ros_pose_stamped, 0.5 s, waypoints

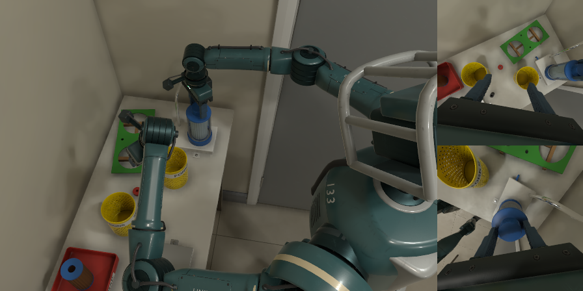R 615 -130 178, -1 0 -100, 94 -35 -1, 55. L 569 127 267, 42 -8 -90, -19 -98 0, 76. Base. Camera 89 439 1106, 34 -44 -83, -78 -62 1
right_pose: {position: {x: 0.6150, y: -0.1305, z: 0.1780}, orientation: {x: -0.821, y: -0.571, z: 0.005, w: 0.004}}
right_gripper: {position: 0.0546}
left_pose: {position: {x: 0.5692, y: 0.1271, z: 0.2672}, orientation: {x: 0.972, y: -0.092, z: 0.217, w: 0.020}}
left_gripper: {position: 0.0765}
base: {forward: 0.0000, left: 0.0000, turn_left: 0.000}

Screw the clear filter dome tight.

right_pose: {position: {x: 0.6152, y: -0.1307, z: 0.1781}, orientation: {x: -0.409, y: -0.913, z: 0.003, w: 0.009}}
left_pose: {position: {x: 0.5694, y: 0.1270, z: 0.2673}, orientation: {x: 0.972, y: -0.092, z: 0.217, w: 0.020}}
